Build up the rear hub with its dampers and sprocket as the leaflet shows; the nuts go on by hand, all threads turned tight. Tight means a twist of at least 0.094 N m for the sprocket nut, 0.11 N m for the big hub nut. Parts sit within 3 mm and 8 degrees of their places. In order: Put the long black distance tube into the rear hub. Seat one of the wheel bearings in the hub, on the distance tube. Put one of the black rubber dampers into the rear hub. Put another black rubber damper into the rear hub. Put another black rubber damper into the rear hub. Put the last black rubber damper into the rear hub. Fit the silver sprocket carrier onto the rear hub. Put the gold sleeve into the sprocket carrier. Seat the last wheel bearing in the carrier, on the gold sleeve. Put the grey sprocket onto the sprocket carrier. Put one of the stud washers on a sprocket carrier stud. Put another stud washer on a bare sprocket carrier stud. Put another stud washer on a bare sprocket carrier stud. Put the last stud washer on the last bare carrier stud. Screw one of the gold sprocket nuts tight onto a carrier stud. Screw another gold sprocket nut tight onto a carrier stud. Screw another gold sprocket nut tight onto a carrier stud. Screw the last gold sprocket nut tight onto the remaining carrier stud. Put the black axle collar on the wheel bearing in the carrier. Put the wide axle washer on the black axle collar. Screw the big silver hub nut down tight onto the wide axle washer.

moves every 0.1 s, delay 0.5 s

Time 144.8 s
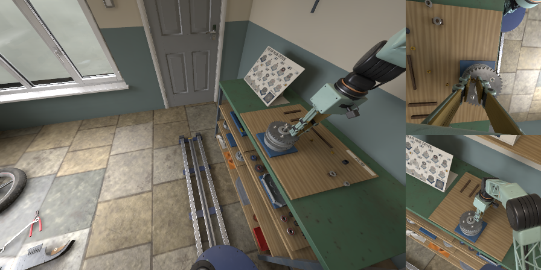C550 R617625362486599509402487488019e586464276

R500500500505463496500
R500500500506460496500
R500500500506460496500
R500500500506460497500
R499500500506460497500
R500500500506460496500
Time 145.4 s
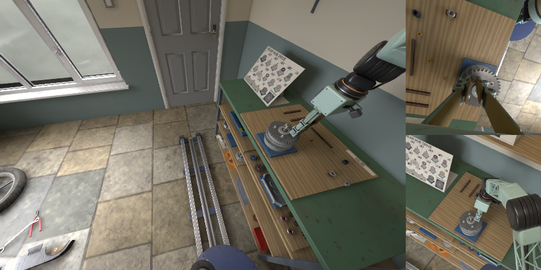C550 R617625362485598509409491459019e586464276

R500500500506460496500
R500500500506460496500
R500501500505461496500
R500500500506460496500
R500500500506460496500
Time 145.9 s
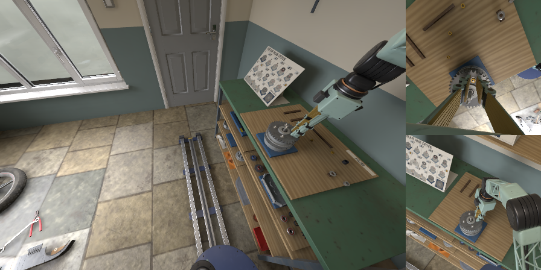C550 R616625362485598509462503408019e586464276

R500500500506461496500
R500500500506461496500
R500500500505460496500
R500499500505460496500
R500500501506460497500
